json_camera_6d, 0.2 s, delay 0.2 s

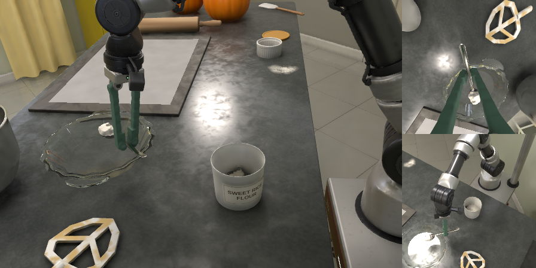R -151 12 728, -8 84 53, -79 27 -56, 7. Camera 520, -7 -82 -57
{"arm": {"position": [-0.151, 0.012, 0.728], "rotation": [0.613, 0.464, -0.639, -0.786, 0.273, -0.555], "gripper": 0.007}}

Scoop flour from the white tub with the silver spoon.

{"arm": {"position": [-0.165, 0.009, 0.734], "rotation": [0.620, 0.429, -0.657, -0.780, 0.242, -0.578], "gripper": 0.000}}
